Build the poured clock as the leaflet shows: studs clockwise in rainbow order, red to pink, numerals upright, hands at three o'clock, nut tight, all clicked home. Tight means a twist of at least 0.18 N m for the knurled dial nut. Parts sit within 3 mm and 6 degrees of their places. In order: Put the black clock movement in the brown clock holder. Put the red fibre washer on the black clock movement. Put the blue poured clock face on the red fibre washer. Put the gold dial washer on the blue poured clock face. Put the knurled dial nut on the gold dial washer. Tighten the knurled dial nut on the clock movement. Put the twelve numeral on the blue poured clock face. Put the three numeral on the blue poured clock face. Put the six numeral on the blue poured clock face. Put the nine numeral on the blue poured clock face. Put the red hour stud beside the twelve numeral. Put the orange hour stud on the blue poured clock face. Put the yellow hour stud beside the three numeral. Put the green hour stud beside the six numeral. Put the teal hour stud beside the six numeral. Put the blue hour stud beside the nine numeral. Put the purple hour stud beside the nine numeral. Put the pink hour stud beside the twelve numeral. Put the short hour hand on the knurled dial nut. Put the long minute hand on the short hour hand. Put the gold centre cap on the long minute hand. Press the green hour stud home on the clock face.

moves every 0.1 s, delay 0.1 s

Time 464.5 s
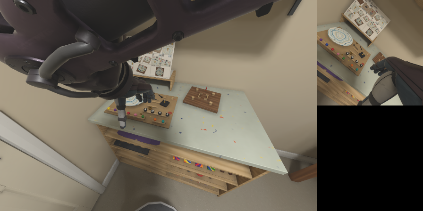C541 R483543297500600500532500595081t513490603i518589604m503590605r489590602l476588586e537481251 E519541

hold
B503502504
B510506515
B520512531
B529518547
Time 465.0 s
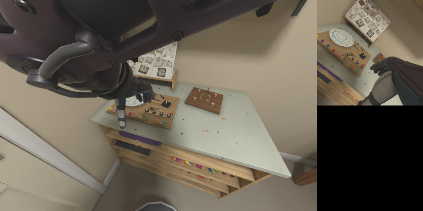C541 R483543298500600501532499595081t513490603i518589604m503590605r489590602l476588586e536481252 E519541

B537524560
B542528568
B545530574
B547532577
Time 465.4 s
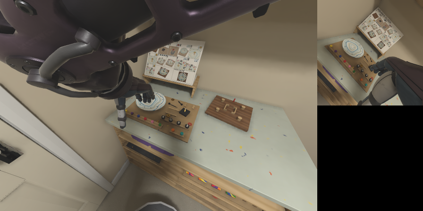C541 R483543297500600500532500595081t513490603i518589604m503590605r489590602l476588586e536481251 E519541

R499500500 B546531575
B542528569
B536524559
B529519547
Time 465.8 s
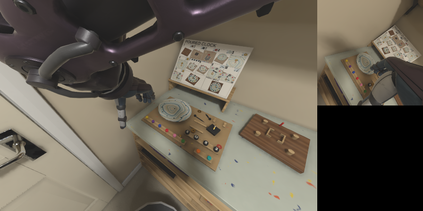C541 R483543297500600500532500595081t513490603i518589604m503590605r489590602l476588586e537480250 E519541

B520512532
B510505516
hold
hold
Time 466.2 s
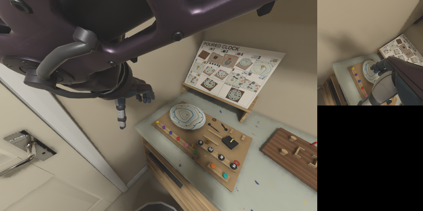C541 R483543297500600500532500595081t513490603i518589604m503590605r489590602l476588586e537480250 E519541

hold
hold
hold
hold
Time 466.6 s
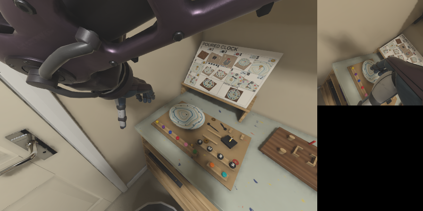C541 R483543297500600500532500595081t513490603i518589604m503590605r489590602l476588586e537481251 E519541

hold
E494500
E473500
E441500
E408500
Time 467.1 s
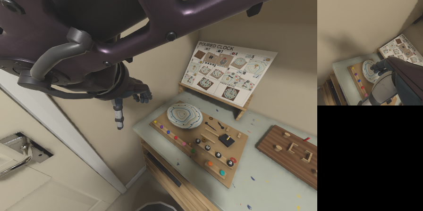C541 R477543296500600500524500597081t513490603i518589604m503590605r489590602l476588586e535481254 E514541

E387500
E386500
E405500
E440500
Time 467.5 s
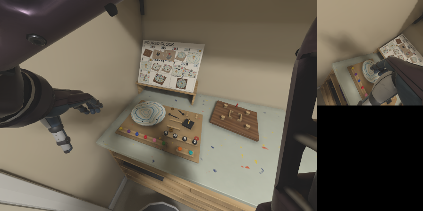C541 R447543277500600500476500597081t513490603i518589604m503590605r489590602l476588586e518481267 E486541

hold
hold
hold
hold
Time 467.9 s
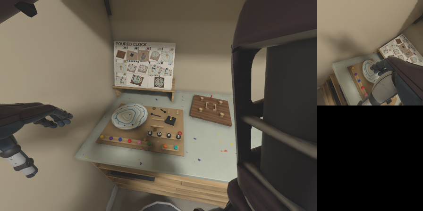C541 R444543274500600500470500595081t513490603i518589604m503590605r489590602l476588586e515481268 E482541

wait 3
R499501499498501501500
R498502498494504504500
R497504496489508508500e505501506
R495505494482513512500e507501508
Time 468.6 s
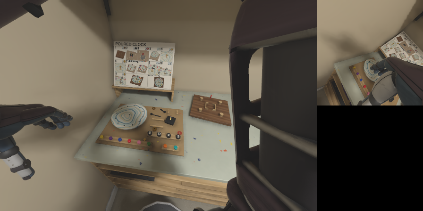C541 R443544272492599490477508597081t513490603i518589604m503590605r489590602l476588586e516481270 E482541

R493504492476518516500e509502511
R490502492469524519500e512503516
R487499493464530521500e514505518
R484493495457536523500e516506521
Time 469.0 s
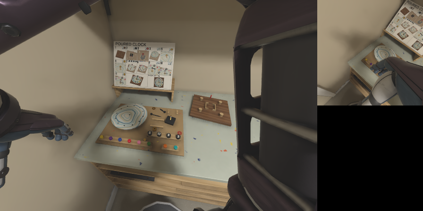C541 R438544268458581458503547588081t513490603i518589604m503590605r489590602l476588586e520482275 E482541

R482487500452542523500e518508523
R481480508445548523500e520510525
R481475520440554522500
R483472535434558521500
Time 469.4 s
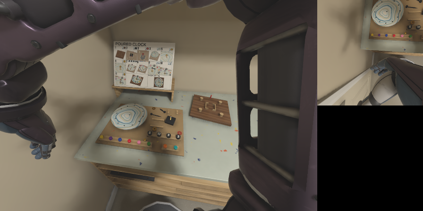C541 R430536271415532459520593532081t513490603i518589604m503590605r489590602l476588586e528486284 E482541

R488472551428562520500
R496477567425563519500
R507486580422563519500
R519497591418564520500
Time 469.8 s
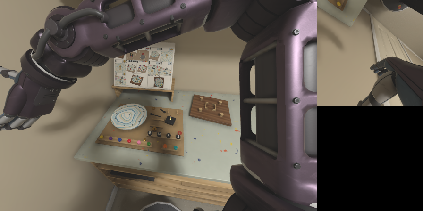C541 R427525298405499532477572434081t513490603i518589604m503590605r489590602l476588586e538493294 E482541

R532512596417564522500
R544527595420564524500e528525520
R555541591423565526500e527525517
R566552583429567528500e526526515
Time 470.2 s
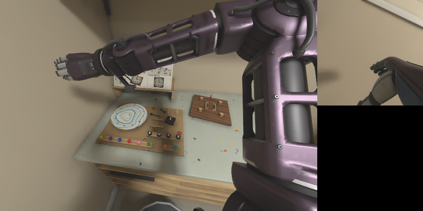C541 R445536338455546576411476462081t513490603i518589604m503590605r489590602l476588586e549503303 E482541

R575562572437568527500e524528514
R581567558445568524500e522528512
R583568542454566521500e519527510
R580565524463562516500e518524507
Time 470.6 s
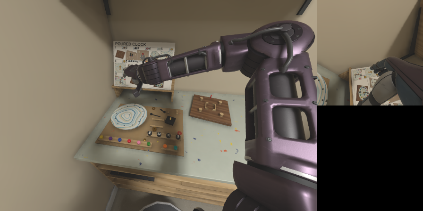C541 R478563362490589544442459570081t513490603i518589604m503590605r489590602l476588586e558514308 E482541

R575560510470557511500e515520505
R568553499475552507500
R559544492480545504500
R549535488485537501500
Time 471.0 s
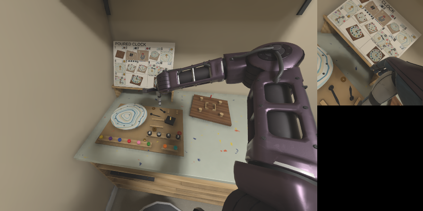C541 R506586362497599511511489599081t513490603i518589604m503590605r489590602l476588586e564522309 E482541

R537526488489528499500
R525517490493520499500
R514509493496511499500
R505503497499504499500
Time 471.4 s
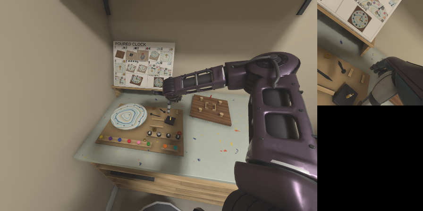C541 R518594358499600500540500592081t513490603i518589604m503590605r489590602l476588586e567526310 E482541

hold
hold
hold
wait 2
R498498498
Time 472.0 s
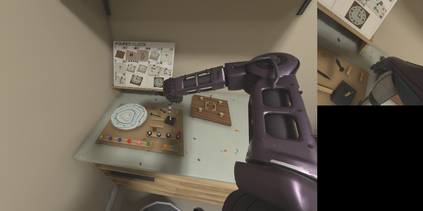C541 R518594358500600500541500591081t513490603i518589604m503590605r489590602l476588586e567526310 E482541

hold
hold
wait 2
Ri499500500m500494500r500499500
Ri498500500m500472495r500483501l501493503
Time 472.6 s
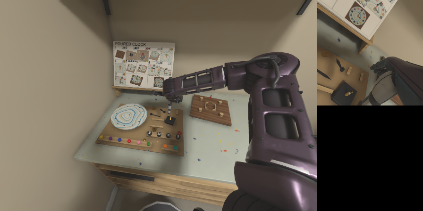C541 R518594358500600500541500591081t513490603i518589604m503589605r489590602l476588586e566525310 E482541

Ri496500500m501453477r501456489l503469505
Ri496500500m502455463r502446464l506449489
Rm502474466r502461455l505453465
Rr501485464l504475461
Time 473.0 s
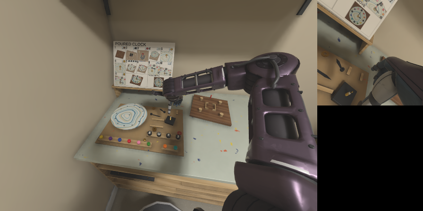C541 R518594358500600500541500591061t513490603i513588604m505537569r491533565l482533568e566525310 E482541

Rm500498492l501494475
Rm500499495l500501491
R499500499t500505501i500495501m500500496r500501498l500500496
R499506499
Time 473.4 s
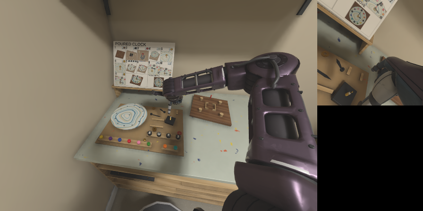C541 R518594358500600500541500591056t513492604i513584605m505537563r491534556l482533551e566526310 E482541

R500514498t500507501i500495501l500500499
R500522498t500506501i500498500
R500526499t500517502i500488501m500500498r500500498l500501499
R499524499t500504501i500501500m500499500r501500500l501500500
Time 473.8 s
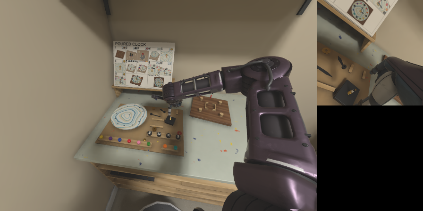C541 R518603358500600500541500591038t513503606i513572608m505537561r491534554l482533550e566530312 E482541

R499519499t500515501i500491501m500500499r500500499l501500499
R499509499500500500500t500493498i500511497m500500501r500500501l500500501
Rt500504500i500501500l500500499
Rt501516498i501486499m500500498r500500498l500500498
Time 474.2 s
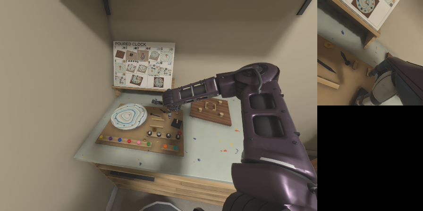C541 R518607358500600500541500591039t513504605i513575608m505537562r492534555l482533550e565532313 E482541

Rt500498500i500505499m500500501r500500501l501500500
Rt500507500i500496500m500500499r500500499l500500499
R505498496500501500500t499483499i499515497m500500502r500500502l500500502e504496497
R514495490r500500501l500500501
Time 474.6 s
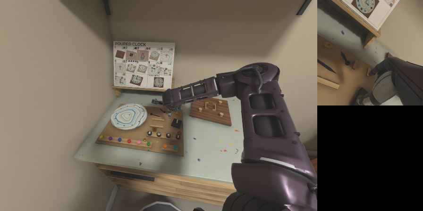C541 R519606358500600500541500591031t513510606i513571608m505537561r492534554l482533549e565532312 E482541

R520495485500502500500m500500501
R522500484
R517504488
R509504494
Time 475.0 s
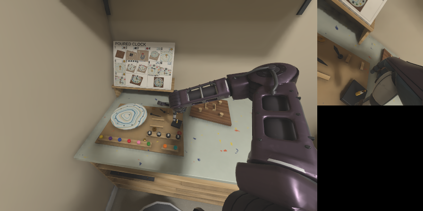C541 R526606353500600500542500591048t512498604i513580605m505537562r492534556l482533550e573532309 E482541

hold
hold
hold
R499510499500501499500
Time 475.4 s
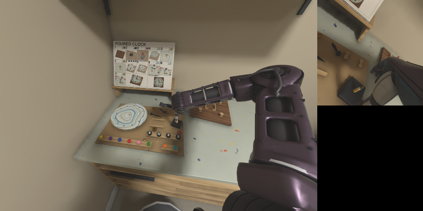C541 R527607352500600500543500590048t512498604i513580605m505537562r492534556l482533550e574532308 E482541

R499521499
R499530499e492514508
R499532499e491514508
R499527499
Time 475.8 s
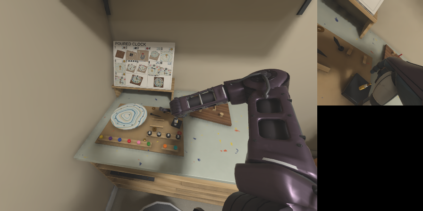C541 R527617352501600500543500590048t512498604i513580605m505537562r492534556l482533550e571537311 E482541

R499518499
R500509498
hold
hold
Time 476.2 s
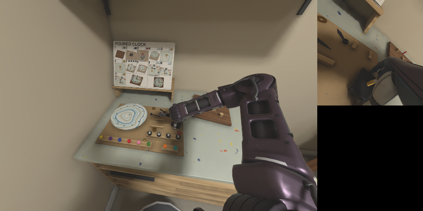C541 R527622352501600500543500590048t512498604i513580605m505537562r492534556l482533550e569540312 E482541

Rt500505500i500494500
R499499500
Rt500505500i500494500
Rt500505500i500494500
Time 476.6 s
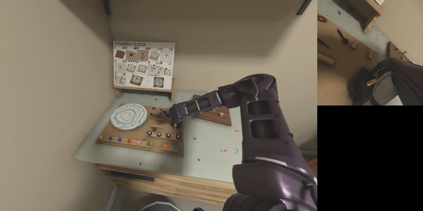C541 R527622352501600500543500590041t512503604i513575605m505537562r492534556l482533550e569540312 E482541

Rt500504500i500494500
Rt500504500i500494500
Rt501500500i500498500
Rt501507500i501492500m500500499r500500499l500500499
Rt501515500i501485499m500500497r500500497l500500498
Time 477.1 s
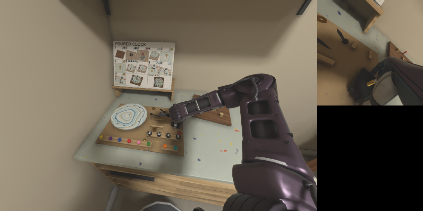C541 R527622352501600500543500590036t513504604i513570605m505537562r492534555l482533550e569540312 E482541

Rt500519499i501481498
Rm500500497l501500498
Rt501520498i502481497m500500497r500500498l501501498
Rt501520498r500500498
Rm500500497r500500498l500500498
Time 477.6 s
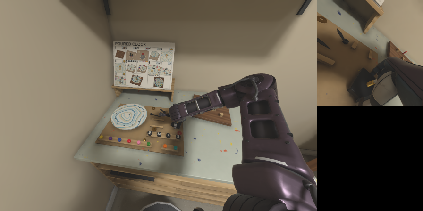C541 R527622352501600500543500590034t513506605i513569605m505537558r492534552l483533547e569540312 E482541

Rr500500498l500500498
hold
R499496499m500500498r500500498l500500498
R499489499
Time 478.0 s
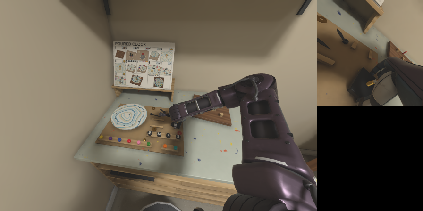C541 R527622352501600500543500590034t513506605i513569605m505537555r492534550l482534545e570540312 E482541

R505480502
R515475508m500501498r500501499l500501499
R527476515500499500500
R537482521e535507479
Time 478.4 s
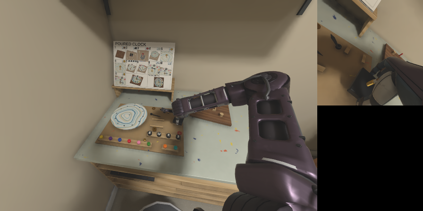C541 R533614355501600500543500590035t513506605i513569605m505537553r492534548l482534543e576536308 E482541

R544488525500498500500e536518478
R548493526r499501499l500501499e533520478
R547495526501498500500e524517482
R546497526501498500500e518513485
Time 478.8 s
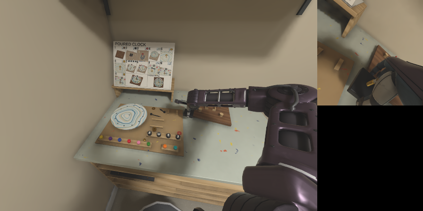C541 R553610367500600499540500592035t513506605i513569605m505538553r491535547l482535543e588543300 E482541

R547499526
R548499526501499500500
R547499526501498499500
R547499527500498499500
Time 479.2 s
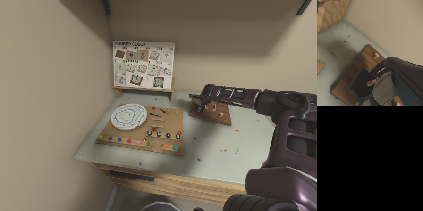C541 R570610376500600500539500592035t513506605i513569605m505538553r491535547l482535542e591546297 E482541

R545501526500498500500
R544502525
R538505521501499500500
R527509516501499499500
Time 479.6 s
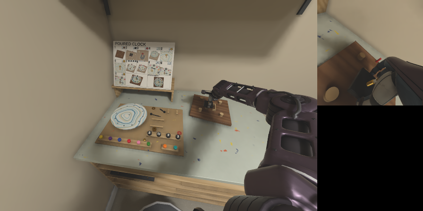C541 R588611386500600499537501593035t513506605i513569605m505538553r491535547l482535542e588549300 E482541

R514509509501499499500
R505505504
hold
hold
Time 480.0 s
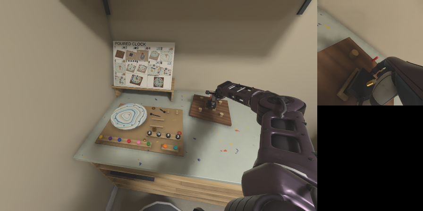C541 R592614389500600500536500593035t513506605i513569605m505538553r491535547l482535542e586551302 E482541

hold
R498500498501500500500e501497500
R497501497
R498502497
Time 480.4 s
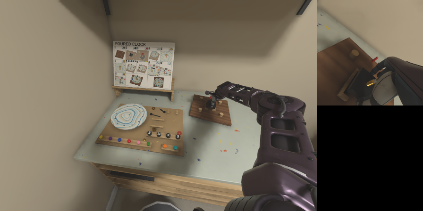C541 R592615389500600501536499593035t513506605i513569605m505538553r491535547l482535542e586551302 E482541

R498504498
hold
hold
hold
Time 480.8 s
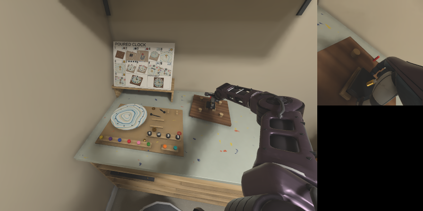C541 R591616389500600501536499593035t513506605i513569605m505538553r491535547l482535542e586551302 E482541

hold
R500501499
R500503499
R499504499
R499504498
R499504498
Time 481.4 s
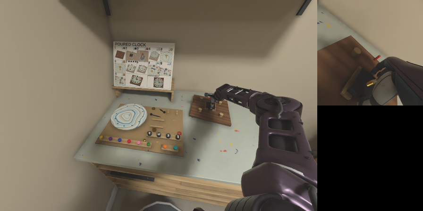C541 R591618389500600501536499593035t513506605i513569605m505538553r491535547l482535542e586552302 E482541

R499504499
R499504499
R500503499
R500502499t502519498i501481497r500501499
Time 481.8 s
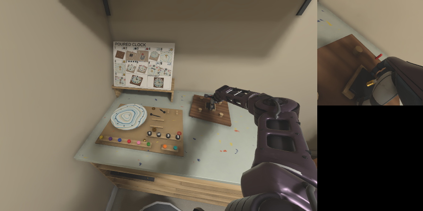C541 R591620389500600501536499593035t513506605i513569605m505538553r491535547l482535542e585553303 E482541

hold
hold
R499499499
hold
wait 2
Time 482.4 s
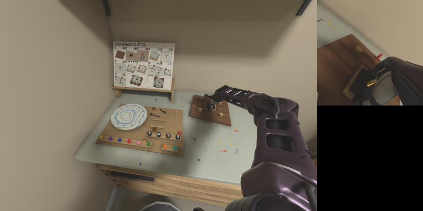C541 R591620389500600501536499593036t513505604i512570605m505538553r491536547l482535542e585553303 E482541

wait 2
Rt501514499i501487498
Rt500504500i500496500
Rt500499500i500501500
Rt500497500i500503500
Rt500495500i500506500
Rt500493500i500509500m500499504r500500501l500499501
Rt500496500i500507500m500498506r500498505l500498504
Rt500499500i500503500m500499507r500499504l501497504
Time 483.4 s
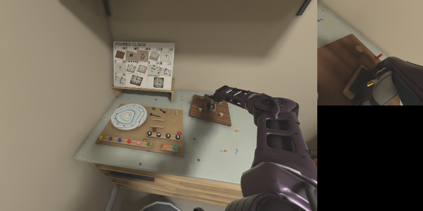C541 R591620389500600501536499593046t513499605i512577605m505537554r491536547l481535543e585553303 E482541

R499497498t500502500m500500505r500498506l501499505
R499488498m500501504
R500477498r500499504l500500503
R499468499r500500502
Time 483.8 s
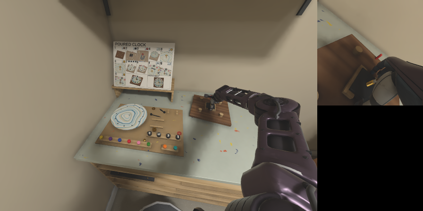C541 R591617389500600501536499593045t513500604i512579605m505537561r491534553l482533548e586552302 E482541

R499466499
R499470499r500500501l500500501
R499477499
R499488499
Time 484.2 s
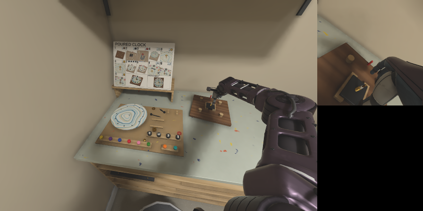C541 R591605389500600501536499593045t513500604i512579605m505537562r492534555l482533550e588548300 E482541

R499495499
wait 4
Rt500497500i500503500
Rt500493500i500507500
Rt500491499i500509499
